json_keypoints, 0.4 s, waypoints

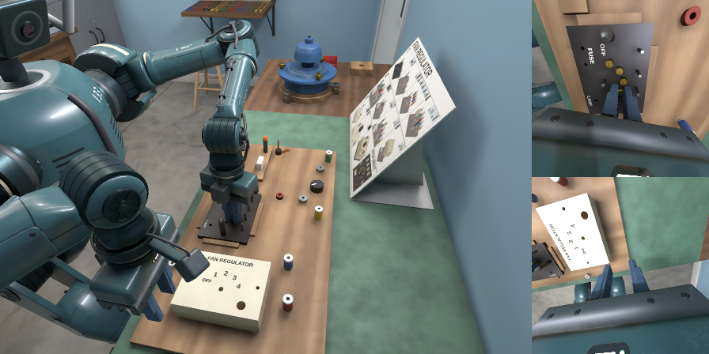R 362 -240 142, 0 0 -100, 0 -100 0, 30. L 381 23 34, -1 -2 -100, 97 -26 0, 10. Base. Camera 560 -424 548, -17 74 -65, 98 20 -3
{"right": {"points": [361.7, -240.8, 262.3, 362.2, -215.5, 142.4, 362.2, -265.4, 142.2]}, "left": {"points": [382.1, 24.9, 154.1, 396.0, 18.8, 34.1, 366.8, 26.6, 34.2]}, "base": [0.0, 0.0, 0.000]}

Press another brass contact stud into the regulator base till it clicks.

{"right": {"points": [361.7, -240.8, 262.4, 362.2, -215.5, 142.5, 362.2, -265.4, 142.3]}, "left": {"points": [382.1, 25.0, 153.8, 403.3, 17.0, 33.8, 359.6, 28.6, 33.8]}, "base": [-0.2, 0.0, 0.000]}
